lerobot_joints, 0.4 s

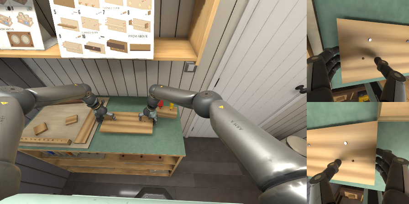R joints 77 -4 -110 47 -57 10 -124, 604 70 932, 0 21 -98, -1 -98 -21, 85, tips 0 -52 145, 23 50 147, 0 50 146, -23 51 147. L joints 85 42 -124 63 -48 24 -151, 599 366 931, 0 -22 -98, 0 -98 22, 84, tips 0 52 145, 23 -51 146, 0 -50 146, -23 -50 146. Torso joints 915. Base. Head 2 47. Camera 138 7 1641, 68 3 -73, 4 -100 0
{"right_j1.pos": 77.2, "right_j2.pos": -4.4, "right_j3.pos": -109.7, "right_j4.pos": 46.8, "right_j5.pos": -57.2, "right_j6.pos": 9.9, "right_j7.pos": -124.4, "right_grip.pos": 67, "right_thumb_x.pos": 0.0, "right_thumb_y.pos": -51.8, "right_thumb_z.pos": 144.7, "right_index_x.pos": 23.0, "right_index_y.pos": 50.1, "right_index_z.pos": 146.6, "right_middle_x.pos": 0.0, "right_middle_y.pos": 50.4, "right_middle_z.pos": 146.3, "right_ring_x.pos": -23.0, "right_ring_y.pos": 50.9, "right_ring_z.pos": 146.5, "left_j1.pos": 85.4, "left_j2.pos": 41.6, "left_j3.pos": -124.3, "left_j4.pos": 63.3, "left_j5.pos": -48.1, "left_j6.pos": 23.6, "left_j7.pos": -151.1, "left_grip.pos": 67, "left_thumb_x.pos": 0.0, "left_thumb_y.pos": 51.7, "left_thumb_z.pos": 145.1, "left_index_x.pos": 23.0, "left_index_y.pos": -50.6, "left_index_z.pos": 146.5, "left_middle_x.pos": 0.0, "left_middle_y.pos": -50.4, "left_middle_z.pos": 146.5, "left_ring_x.pos": -23.0, "left_ring_y.pos": -50.2, "left_ring_z.pos": 146.3, "t1.pos": 915.3, "forward.pos": 0.0, "left.pos": 0.0, "turn_left.pos": 0.0, "pan.pos": 2.3, "tilt.pos": 47.0}

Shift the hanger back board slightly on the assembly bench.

{"right_j1.pos": 77.4, "right_j2.pos": -2.8, "right_j3.pos": -108.6, "right_j4.pos": 50.0, "right_j5.pos": -56.2, "right_j6.pos": 9.2, "right_j7.pos": -123.9, "right_grip.pos": 55, "right_thumb_x.pos": 0.0, "right_thumb_y.pos": -51.9, "right_thumb_z.pos": 144.6, "right_index_x.pos": 23.0, "right_index_y.pos": 31.2, "right_index_z.pos": 145.6, "right_middle_x.pos": 0.0, "right_middle_y.pos": 29.4, "right_middle_z.pos": 146.3, "right_ring_x.pos": -23.0, "right_ring_y.pos": 28.9, "right_ring_z.pos": 144.5, "left_j1.pos": 85.5, "left_j2.pos": 41.0, "left_j3.pos": -123.2, "left_j4.pos": 65.4, "left_j5.pos": -48.0, "left_j6.pos": 23.2, "left_j7.pos": -149.9, "left_grip.pos": 55, "left_thumb_x.pos": 0.0, "left_thumb_y.pos": 52.2, "left_thumb_z.pos": 145.6, "left_index_x.pos": 23.0, "left_index_y.pos": -29.4, "left_index_z.pos": 145.4, "left_middle_x.pos": 0.0, "left_middle_y.pos": -30.7, "left_middle_z.pos": 145.5, "left_ring_x.pos": -23.0, "left_ring_y.pos": -31.8, "left_ring_z.pos": 145.5, "t1.pos": 915.7, "forward.pos": 0.0, "left.pos": 0.0, "turn_left.pos": 0.0, "pan.pos": 2.2, "tilt.pos": 47.0}
